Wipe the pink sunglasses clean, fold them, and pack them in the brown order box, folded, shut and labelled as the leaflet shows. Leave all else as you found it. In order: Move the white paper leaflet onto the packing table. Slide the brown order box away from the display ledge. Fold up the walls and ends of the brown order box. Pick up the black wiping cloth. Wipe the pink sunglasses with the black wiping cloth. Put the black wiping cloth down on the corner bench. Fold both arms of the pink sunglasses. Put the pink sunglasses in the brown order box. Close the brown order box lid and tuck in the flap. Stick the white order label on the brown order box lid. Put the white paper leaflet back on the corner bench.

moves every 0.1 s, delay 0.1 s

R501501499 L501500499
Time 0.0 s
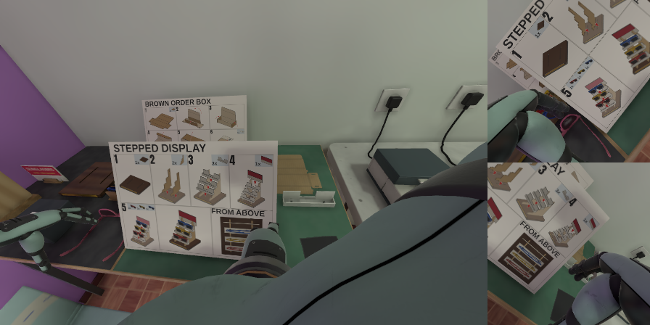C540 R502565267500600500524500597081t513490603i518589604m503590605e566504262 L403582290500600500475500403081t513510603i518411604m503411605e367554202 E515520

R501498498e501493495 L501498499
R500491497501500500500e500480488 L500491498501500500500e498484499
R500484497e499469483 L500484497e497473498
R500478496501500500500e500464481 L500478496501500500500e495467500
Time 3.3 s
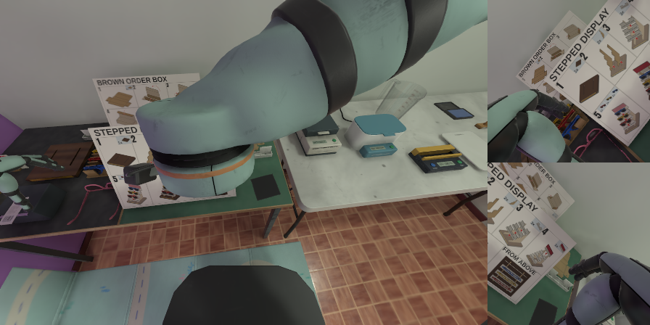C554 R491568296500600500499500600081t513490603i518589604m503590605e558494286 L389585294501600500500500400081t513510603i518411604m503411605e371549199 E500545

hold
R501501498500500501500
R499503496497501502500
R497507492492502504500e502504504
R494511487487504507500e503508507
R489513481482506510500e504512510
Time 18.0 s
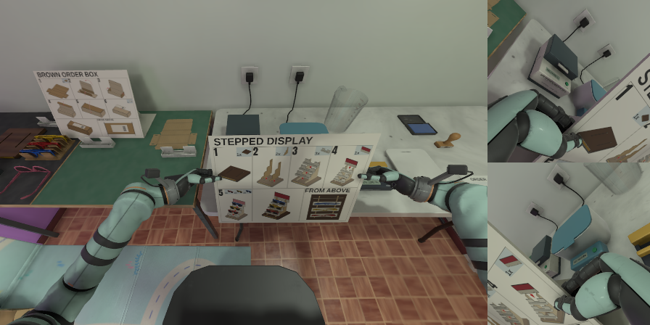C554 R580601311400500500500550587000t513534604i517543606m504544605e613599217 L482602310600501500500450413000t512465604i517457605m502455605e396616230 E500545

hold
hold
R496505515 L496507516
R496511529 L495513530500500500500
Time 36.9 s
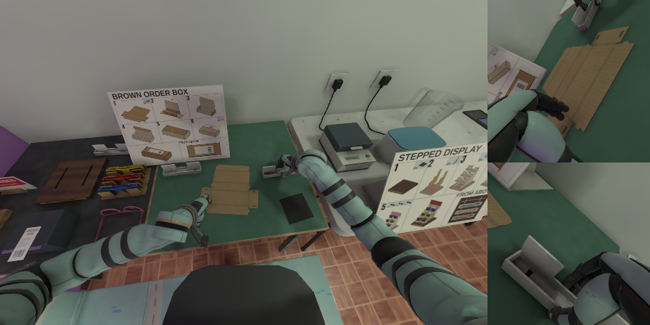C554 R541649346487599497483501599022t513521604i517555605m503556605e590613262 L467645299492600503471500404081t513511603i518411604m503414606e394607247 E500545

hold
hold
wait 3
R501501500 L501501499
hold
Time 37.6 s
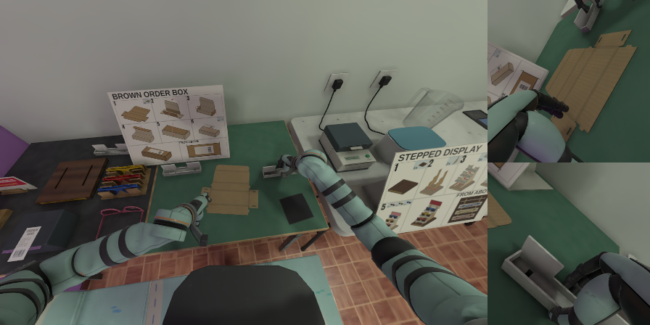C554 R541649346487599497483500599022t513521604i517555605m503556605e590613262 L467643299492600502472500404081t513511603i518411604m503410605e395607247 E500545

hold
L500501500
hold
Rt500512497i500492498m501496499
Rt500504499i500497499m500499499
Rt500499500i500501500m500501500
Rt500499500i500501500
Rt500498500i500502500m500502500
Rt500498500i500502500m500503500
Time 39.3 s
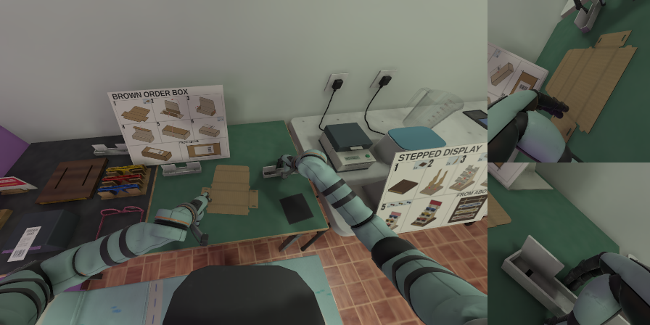C554 R541649346487599497483501599048t512508605i517569605m503570605e590613262 L467643300492600502471500404081t513511603i518411604m503410605e395607247 E500545

R500487499 L511496523500519500500
R500485499500501500500 L513495528500524500500
R498485498500502500500 L513495529500524500500
R495485494501503499500 L513494529501524500500
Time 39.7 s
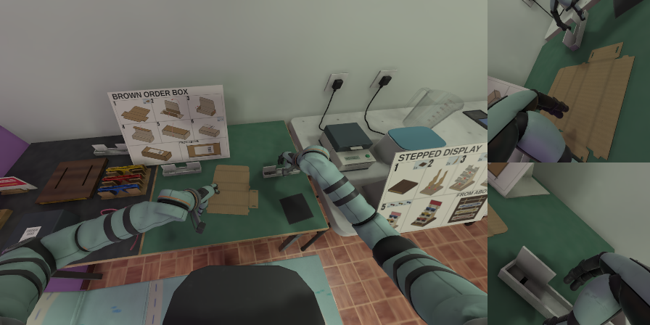C554 R541643346487599498484500599048t512508605i517569605m503570605e591612262 L472642310492600504445499417081t513511603i518411604m503410605e394601258 E500545

R492485491501504498500 L513493528501524499500
R489487488501506498500 L513494528500524499500
R486490485502508497500 L513494529500525500500
R484492483502509496500 L513494530501525500500
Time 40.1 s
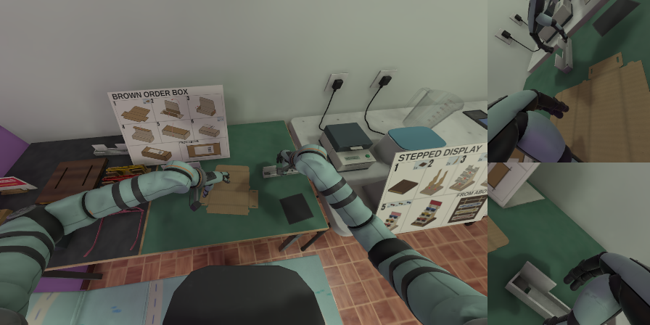C554 R537637342490599500492499600049t512508605i517569605m503570605e589614262 L477639323494600507419499442081t513511603i518411604m503410605e395592271 E500545

R482493482502510496500 L513494530501524499500
R481494480503511496500 L514493529500523499500
R481494480503511496500 L514493529501524500500
R481494480502511495500 L513494529501524500500
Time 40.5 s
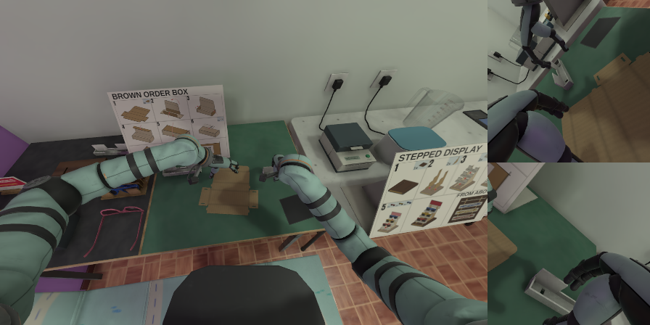C554 R531634335495600505506495600049t512508605i517569605m503570605e579619258 L483636335497600509404500471081t513511603i518411604m503410605e403583284 E500545

R483495482502510495500e474506497 L513494526501522500500
R489497489502506497500e487502501 L508496515501514500500
R496500496 L503499504
R499501498
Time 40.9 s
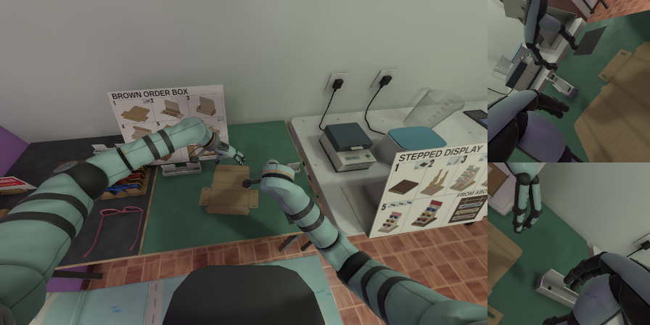C554 R524631328502600509519491598049t512508605i517569605m503570605e570622255 L488634345500600510400500502081t513511603i518411604m503410605e414581292 E500545

hold
L500501499500500500500
hold
B496501504
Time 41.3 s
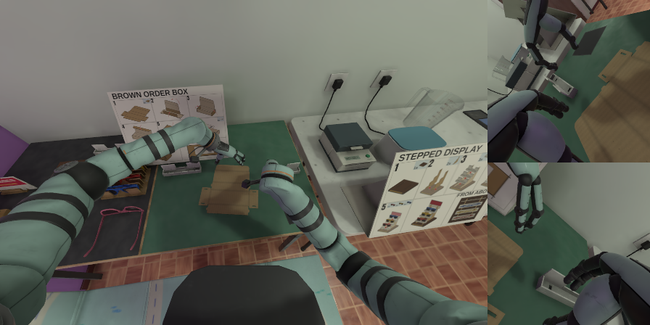C554 R524631328502600509519491598049t512508605i517569605m503570605e569622256 L488634346500599510400500502081t513511603i518411604m503410605e415581292 E500545

B484503514
R500499497500500500500 B469506527
B458507537
L498496493 B456508539
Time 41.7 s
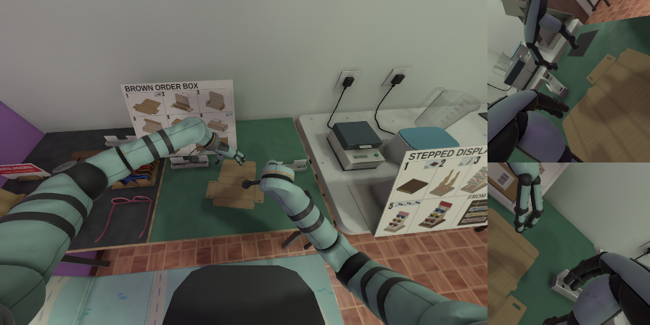C555 R524632326502600508519492598049t512508605i517569605m503570605e568621252 L487634344500600509400500502081t513511603i518411604m503410605e413580289 E500545

R499500498 B463507533
B476504521
hold
hold
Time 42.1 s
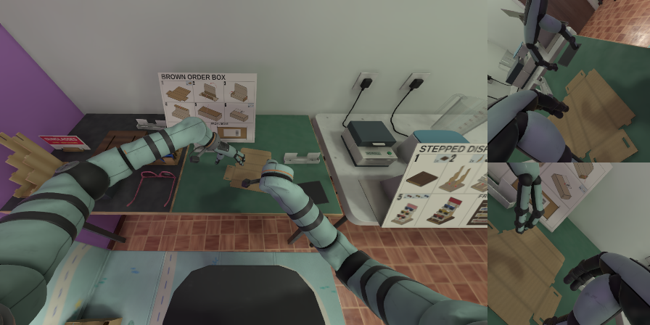C554 R524631330503600509519491598049t512508605i517569605m503570605e570622259 L488633347501599511400501502081t513511603i518411604m503410605e416582295 E500545

hold
hold
hold
hold
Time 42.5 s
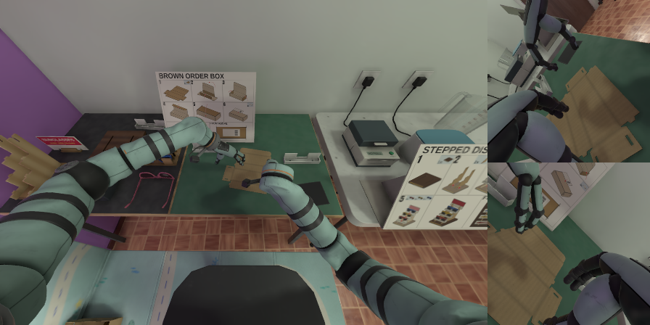C554 R524632328502600508519492598049t512508605i517569605m503570605e568622255 L487634345500600510400500502081t513511603i518411604m503410605e414581292 E500545

hold
hold
hold
hold
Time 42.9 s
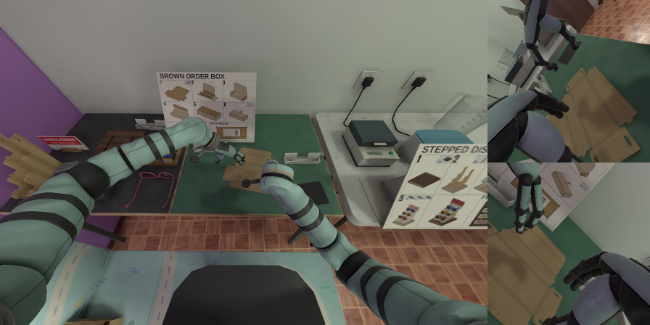C554 R524631329502600508519492598049t512508605i517569605m503570605e569622256 L488634346500599510400500502081t513511603i518411604m503410605e414581292 E500545

Ri500501500
Rt500497501i499505501m500493498
Rt500490501i498512501m501481488
Rt500485500i496514500m501469469
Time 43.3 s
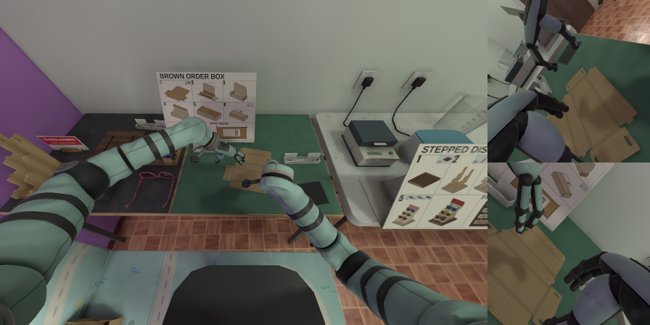C554 R524631329502600508519491598050t512507605i517573606m503566604e569622256 L488634346500599510400500502081t513511603i518411604m503410605e414581293 E500545

Rt500485498i496514498m502475463
Rm501486473
Rm501497488
Rm500499494
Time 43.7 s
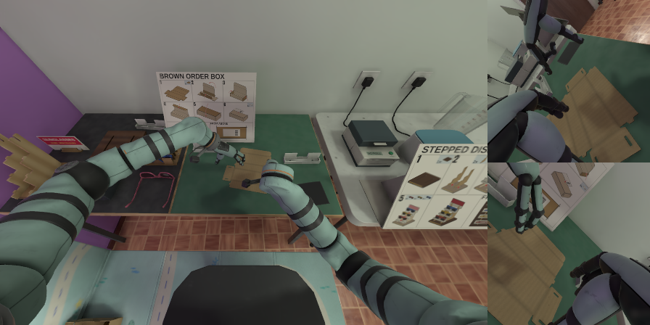C554 R524631329502600508519491598058t512491604i513587605m505537567e569622256 L488634346500599510400500502081t513511603i518411604m503410605e414581292 E500545

Rm500500496
R497503497t500504501i500495501 L501508498501503501500
R490508493500501500500t500508500i500490496e500499502 L505527495502512503500
R485511489500502500500t500511496i500488491e499499503 L507538494502516504500
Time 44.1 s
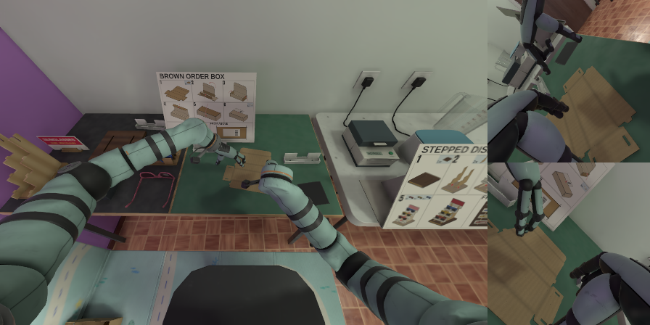C554 R523632328502600508519491598056t512492604i513584606m505537563e569622256 L488637345499599511400499506081t513511603i518411604m503410605e415582293 E500545

R484513488500502500500t500513489i500491489 L504534496502510503500
R484513488t500512487i500492488 L500524498
R483513487500502500500t501508490i500497494 L497516499501501500500
R483513487t500504495i500497496 L495510497500499500500
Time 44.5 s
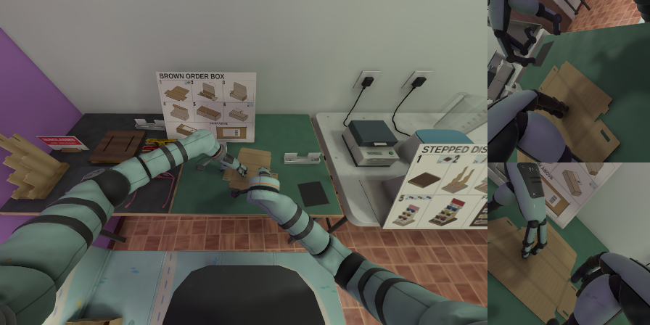C554 R516638323502600508522491597033t513508594i513569593m505537563e567622255 L490649344498599513402495519081t513511603i518411604m504410605e423588292 E500545

R485514489500501500500t500501500i500499499 L495509488500496501500
R488514492500501500500t500506500i501493498m500500498 L495508481500495502500m502502502
R489514493500501500500t500499500i500499500m500500499 L495508477499494502500m503503502
R491514494500501501500t501506498i501494499m500500499 L495507476499494503500m503505502
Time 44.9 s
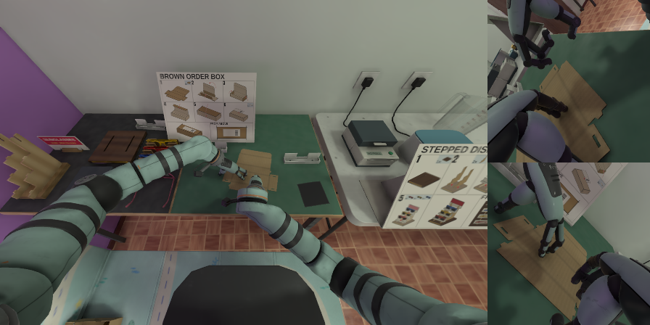C554 R510644319503600508524491597026t513512592i513565591m505537562e563624252 L489650340499599514401497513081t513511603i517410604m500407604e418590290 E500545

R494514496t500499499i500503501m500500501e501500501 L495507475499494503500m504506502
R497513498t500499499e503499503 L495507476499495503500i502501501m504507503
R499513500500500500500 L495507476499495503500m505508503
R500511501 L496507480499495503500m505509503
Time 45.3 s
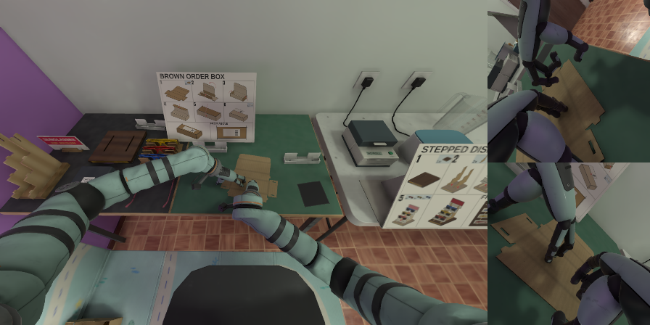C554 R508649317502600508525491596026t513513591i513566591m505537562e563624252 L488650331498599513400497504081t513511603i517410604m500406604e410590285 E500545

L496509491i502502501m506510503
L496510500m506511503
L497511503i502502501m506512503
L496512504m506513503
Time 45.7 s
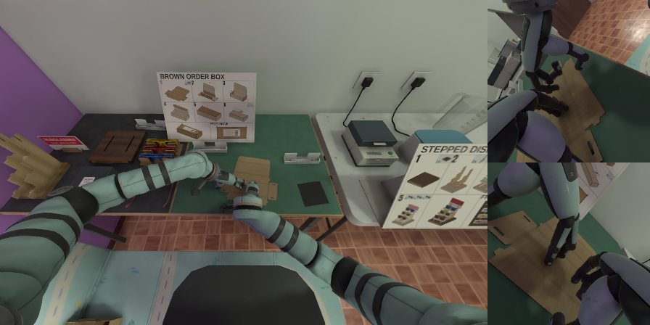C554 R508651318502600508525491596028t513511590i513567592m505537562e564624253 L487650328498599513400499499081t513511603i519410604m502406604e407591283 E500545

Lm505514503
Li499502501m504515504
Li498502501m503516504
L496512500m503517504
Li497502500m502518503
Lm502519503
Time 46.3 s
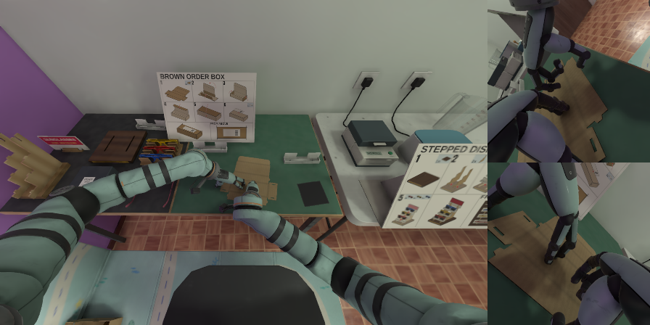C554 R508651318502600508525491596028t513511590i513567592m505537562e564624253 L487650329500599513400500499081t513511603i520411604m505406604e407591284 E500545

R498502501 Lm501520503
Li498500500
Lm501520503
R499501501 Lm501521503
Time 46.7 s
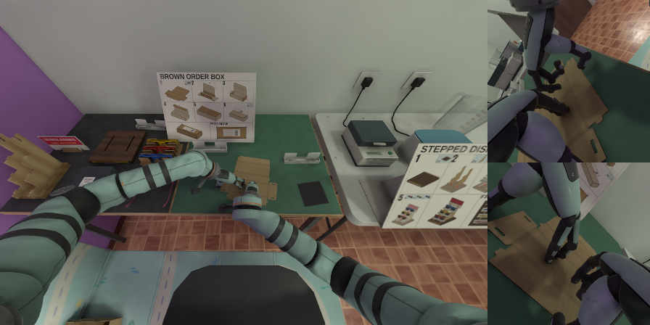C554 R508651318502600508525491596028t513511590i513567592m505537562e564624253 L487650329500599513400500499081t513511603i518413605m505407604e407591284 E500545

Li498500500m501522504
Li498500500
L495512499503500506500m501523503
L495512499507499506500i500499500m501524503
L495513498505496506500m500524503
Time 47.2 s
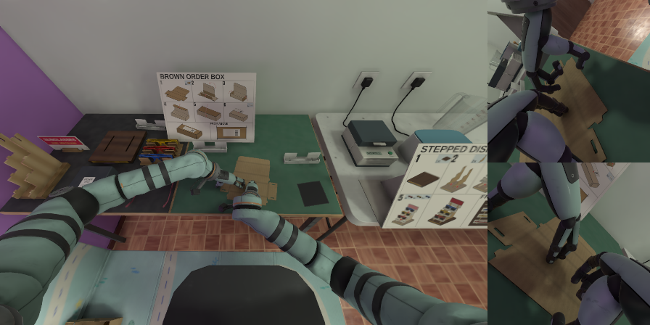C554 R508651318502600508525491596028t513511590i513567592m505537562e564624253 L487650329500598517400500500081t513511603i516412604m504407605e407591283 E500545

L495512496501492505500m500524503
L496512496499490505500m500525502
L496512497499489505500i501498499
L495512498499492506500i502498499m500526502
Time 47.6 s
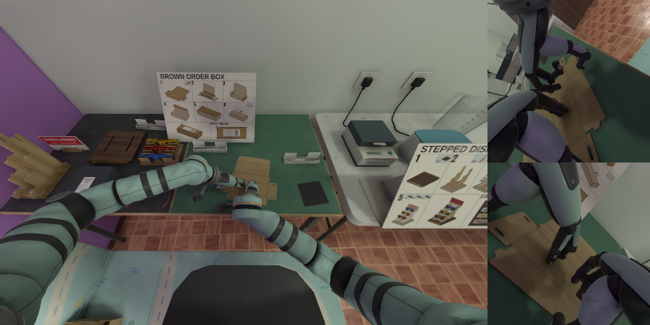C554 R508651318502600509525491596028t513511590i513567592m505537562e564624253 L487650328498598520401500488081t513511603i516412605m504408605e405593281 E500545

Li502497499
hold
L494512500498499505500m500526502
Li502496498
R499502501500501500500 L494512501m500526502
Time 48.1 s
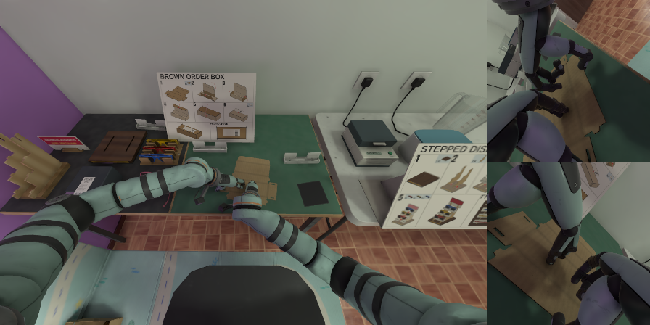C554 R508651318502600509525491596028t513511590i513567592m505537562e564624253 L487650327496598520401500484081t513511603i517412605m504409605e405594280 E500545

R497504500500504500500 L494512503498503505500i503496499m500526502
R495506499500509500500 L494512505497507505500m500527502
R494507499500511500500 L493512506496509505500
R494507500500511499500 L493513506496510506500i501498499
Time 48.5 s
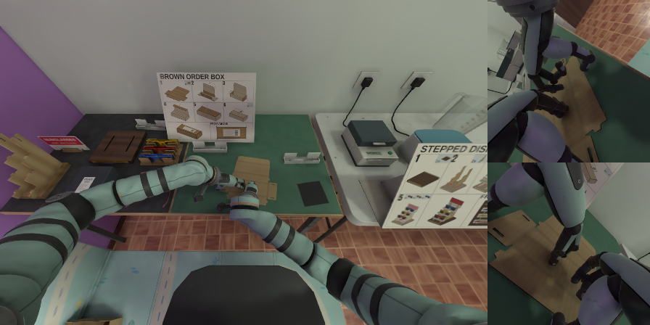C554 R507652318502600508529491595028t513511590i513567592m505537562e560624252 L487650328497598520401500488081t513511603i518411604m504410605e405593281 E500545

R496506503500508499500 L494513506496511506500i499500500
R499505506 L494513506496510506500i498502501
R501504508 L493513507496510506500m502524501
R501504509500500500500 L493513507496510506500m502523501
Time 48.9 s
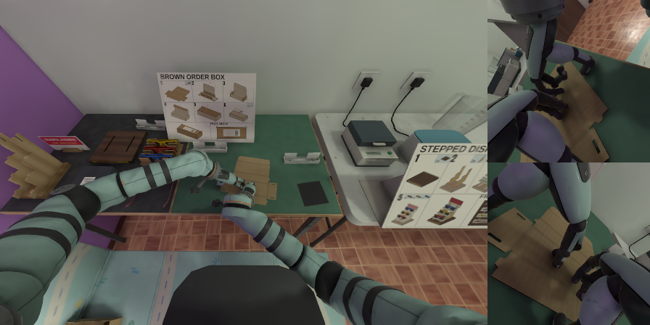C554 R506653319504600508542491590028t511512590i513567592m505537562e554624251 L488650330500599517400500505081t513511603i519408603m502412605e408591285 E500545

R501503508t502499501 L494513505497507506500
R500501506t503500500e502499505
R500498505t503501500e501499504 Lm503521502
R500496504t503502499e499499502 Lm504520502
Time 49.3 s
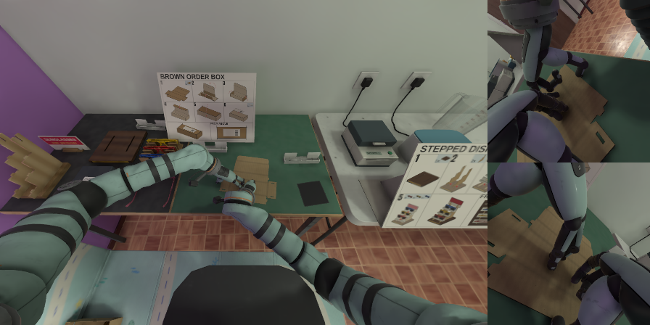C554 R506653321504600508542492590031t511509591i513567592m505537562e554624253 L487650332502599514402500518081t513511603i518410604m501413605e411590287 E500545

R500494504t503503499 Lm504519502
R500494505t503504499
R500494507t503505498 Lm504518502
R501494510 Lm505517502
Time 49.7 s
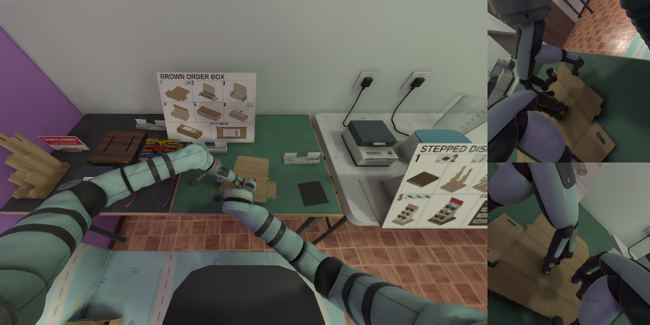C554 R506650321504600508542491590031t513508592i513567592m505537562e554623253 L487650332502599514402499517081t513511603i518410604m501414605e411590287 E500545

R501495511t503506497
R501497512 Lm506516503
R502500514 Lm506515503
R503502514 Lm506514503
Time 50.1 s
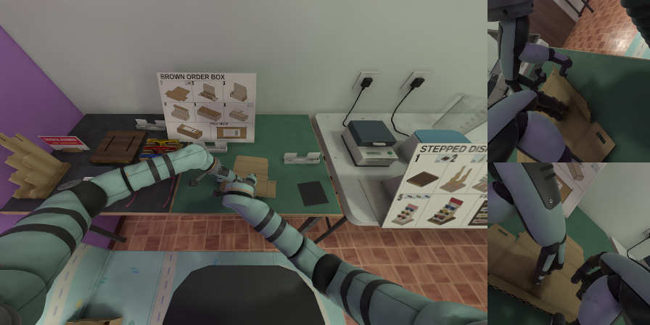C554 R507646324503600508542492591028t513512590i513567592m505537562e553623255 L487650332501599514401499517081t513511603i518410604m501414605e411590287 E500545

R505499507
R508492498500499499500 Lm507513502
R509490498501489500500t499498500e521501502
R509494503501477500500t498497501e541496513 Lm506512502
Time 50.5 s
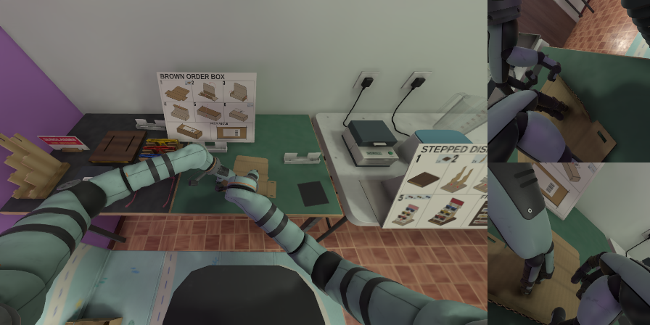C554 R509643326503600507541492591025t515515589i513567592m505537562e553622255 L487650332502599514401500517081t513511603i518410604m503414606e411590286 E500545

R510498508500471500500t498497501e550490520 Lm506511502
R509501511500468500500
R508503513500467500500 Lm506510502
R508503513500468500500t499499500 Lm506509502
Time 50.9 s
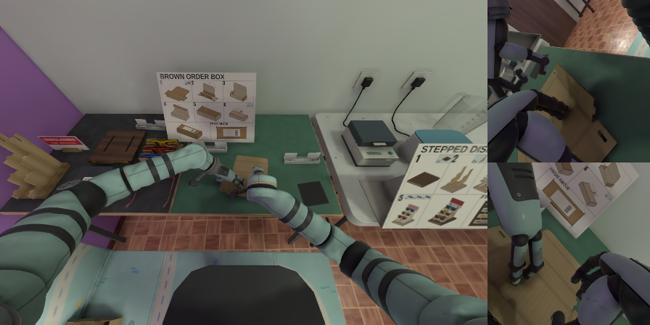C554 R513641328501600509509491599027t514512590i513568592m505537562e574619263 L487650332502599514401500516081t513511603i518410604m503414606e411590286 E500545

R508503512500468501500
R508503512499467501500 Lm506508503
R508502512499467501500 Lm506508503
R509502512500467501500 Lm506507503
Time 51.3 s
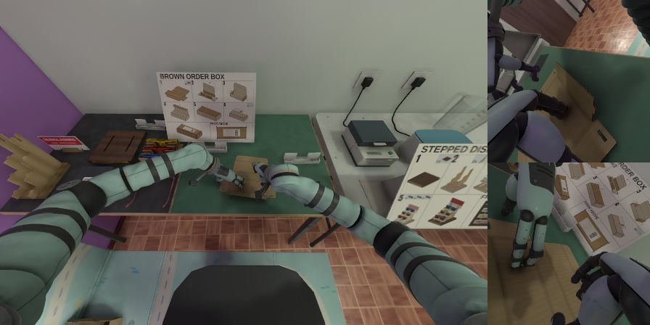C554 R516643334496600508455491589028t513511590i513568592m505537562e591607271 L487650332502599514401499516081t513511603i518410604m504413605e410590286 E500545

R509502513500468501500
R509502513500468501500 Lm506507503
R509502514500468501500
R509502515500468501500 Lm506506502
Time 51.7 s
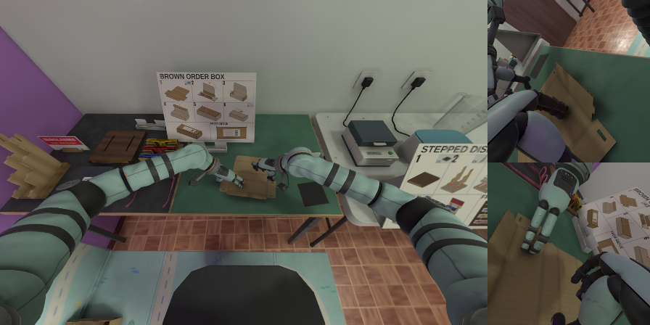C554 R520644339493600506418491557028t513511590i513568592m505537562e600592280 L487650332502599514401499516081t513511603i518410604m504412605e410590286 E500545

R508504514500468501500
R507506513500469501500 Lm506505502
R503513510500477500500
R499521505500487500500 Lm506504503
